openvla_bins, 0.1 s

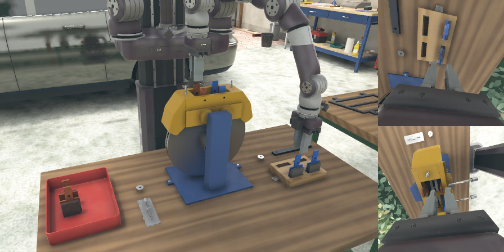R 24 -162 955, -1 89 45, -38 -42 82, 22. L 387 72 1030, -1 89 45, 38 42 -82, 24. Base. Camera 1377, 1 -89 -46

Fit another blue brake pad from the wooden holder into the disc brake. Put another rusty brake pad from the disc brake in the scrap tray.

128 134 132 128 129 128 59 128 132 131 128 128 128 65 128 128 128
